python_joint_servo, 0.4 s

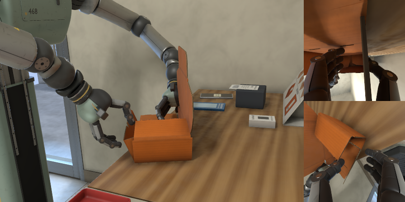R joints 79 61 -118 130 -18 -29 -99, 434 -114 844, 40 49 -77, -49 -60 -63, 56, tips 0 -34 144, 23 35 147, 0 39 147, -23 32 147. L joints 47 55 -81 96 -24 16 -55, 517 107 799, 22 -81 -54, 98 17 13, 53, tips 0 35 145, 23 -33 146, 0 -36 146, -23 -36 146. Torso joints 737. Base. Camera 792 -760 1135, -36 89 -28, 93 37 -5
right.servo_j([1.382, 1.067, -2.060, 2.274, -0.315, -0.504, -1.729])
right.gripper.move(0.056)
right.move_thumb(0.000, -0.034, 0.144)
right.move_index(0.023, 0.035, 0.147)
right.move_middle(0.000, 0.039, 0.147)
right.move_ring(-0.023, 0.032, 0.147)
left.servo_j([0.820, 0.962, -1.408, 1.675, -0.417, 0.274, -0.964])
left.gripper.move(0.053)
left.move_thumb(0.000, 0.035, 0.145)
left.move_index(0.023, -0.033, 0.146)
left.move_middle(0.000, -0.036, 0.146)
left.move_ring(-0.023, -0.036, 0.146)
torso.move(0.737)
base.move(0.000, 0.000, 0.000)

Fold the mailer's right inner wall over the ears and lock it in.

right.servo_j([1.336, 1.003, -2.023, 2.320, -0.324, -0.786, -1.474])
right.gripper.move(0.061)
right.move_thumb(0.000, -0.043, 0.146)
right.move_index(0.023, 0.036, 0.147)
right.move_middle(0.000, 0.036, 0.147)
right.move_ring(-0.023, 0.036, 0.146)
left.servo_j([0.805, 0.956, -1.424, 1.663, -0.410, 0.266, -0.994])
left.gripper.move(0.037)
left.move_thumb(0.000, 0.035, 0.146)
left.move_index(0.023, -0.043, 0.148)
left.move_middle(0.000, -0.036, 0.147)
left.move_ring(-0.023, -0.036, 0.147)
